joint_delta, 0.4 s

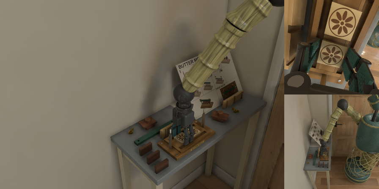R joints 137 -15 15 105 -1 -30 127, 689 17 44, 0 -1 -100, -96 27 0, 63. Torso joints 643. Camera 301 778 805, 53 -66 -53, -80 -59 -6

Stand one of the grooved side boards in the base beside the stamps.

R508501502503502495499505
